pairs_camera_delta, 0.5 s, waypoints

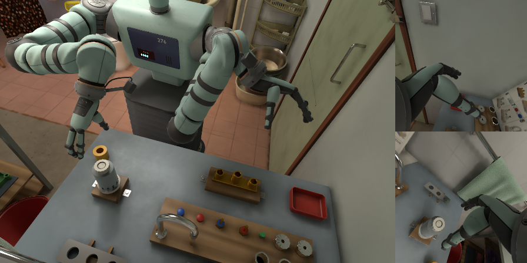R -260 22 555, -9 65 75, -40 67 -63, 81, tips 13 -10 103, 18 89 104, 3 89 105. L 199 -23 490, 18 98 -4, -97 17 -19, 81, tips 13 10 103, 18 -89 104, 3 -89 105. Base. Camera 689, 9 -66 -75

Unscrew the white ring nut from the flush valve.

R: position x=-3 y=+41 z=+35 rotation rx=-2.0 ry=+13.6 rz=+15.7 grip=-16 thumb thumb_x=+0 thumb_y=+10 thumb_z=+1 index index_x=+0 index_y=-12 index_z=+1 middle middle_x=+0 middle_y=-11 middle_z=+0 | L: position x=+0 y=+0 z=+0 | base forward=+0 left=+0 turn_left=+0.0
